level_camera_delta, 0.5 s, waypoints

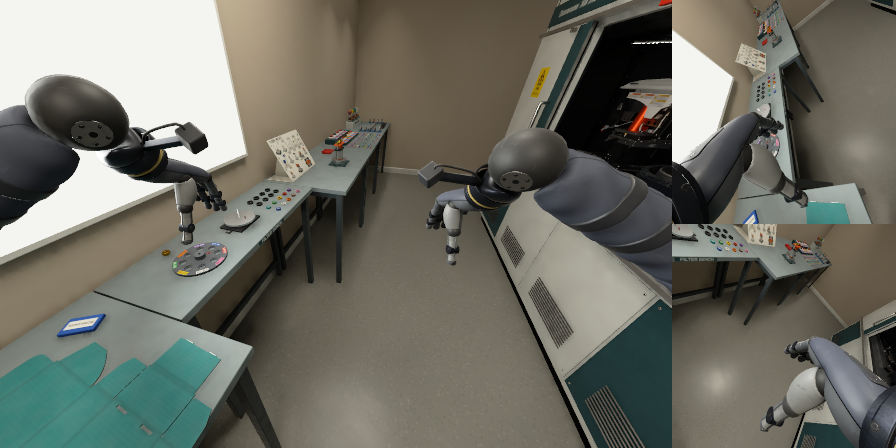R 216 275 372, 0 100 0, 5 0 100, 96, tips 15 -12 123, 21 106 124, 4 106 125, -13 107 122, -28 104 102. L -252 226 369, 0 100 0, -5 0 -100, 96, tips 15 12 123, 21 -106 124, 4 -106 125, -13 -107 122, -28 -104 102. Base. Head 3 32. Camera 1433, 0 54 84, 100 0 0

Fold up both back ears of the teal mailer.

R498500500500500500500 L498500499500500500500 B500500616
